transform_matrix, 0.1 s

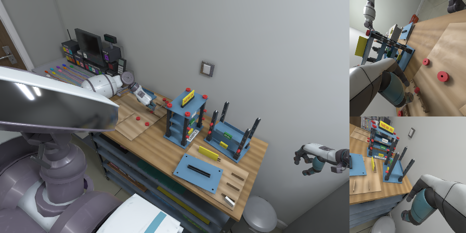R 710 -553 205, 1 1 -100, 74 67 1, 16, tips 22 32 153, 23 84 155, 9 54 92. L 801 333 77, 48 -10 -87, 21 98 0, 10, tips 21 -37 153, 23 -80 155, 9 -54 93. Base. Camera 16 -265 890, 66 34 -67, 50 -86 5
right matrix: -0.669 0.744 0.005 0.710 0.744 0.668 0.013 -0.553 0.006 0.013 -1.000 0.205; gripper: 0.016; thumb: 0.022 0.032 0.153; index: 0.023 0.084 0.155; middle: 0.009 0.054 0.092
left matrix: -0.851 0.212 0.480 0.801 0.185 0.977 -0.102 0.333 -0.491 0.002 -0.871 0.077; gripper: 0.010; thumb: 0.021 -0.037 0.153; index: 0.023 -0.080 0.155; middle: 0.009 -0.054 0.093
base: 0.000 0.000 0.000

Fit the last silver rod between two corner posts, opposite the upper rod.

right matrix: -0.669 0.744 0.005 0.710 0.744 0.668 0.013 -0.553 0.006 0.013 -1.000 0.206; index: 0.023 0.085 0.155; middle: 0.009 0.054 0.093
left matrix: -0.851 0.212 0.481 0.800 0.185 0.977 -0.102 0.333 -0.491 0.002 -0.871 0.073; thumb: 0.021 -0.036 0.153; middle: 0.008 -0.054 0.093
